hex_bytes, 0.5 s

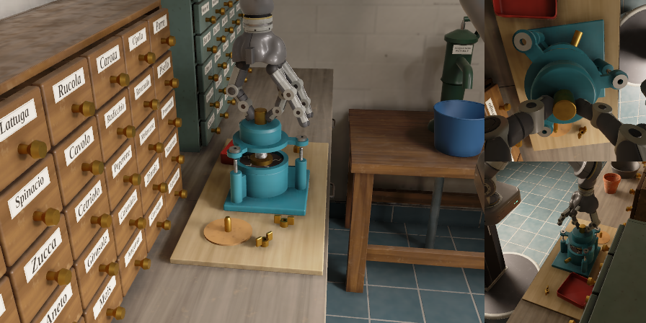R 31 401 1093, 2 100 -1, 94 -3 -33, 21, tips 0 -24 175, 30 97 175, 0 20 177, -30 103 173. Camera 1453, -1 43 90, 100 2 0

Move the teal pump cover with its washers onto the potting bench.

39D8CD75080480570EF618008008008007E880880080C8038007A3834
